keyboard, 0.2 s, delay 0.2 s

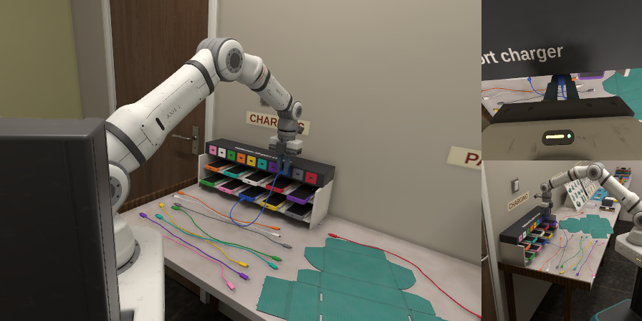R 179 351 985, 0 100 0, 81 0 -58, 14. Base. Camera 537, 2 31 95, 100 -7 0

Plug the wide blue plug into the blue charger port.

> d4 r1 w7 x6
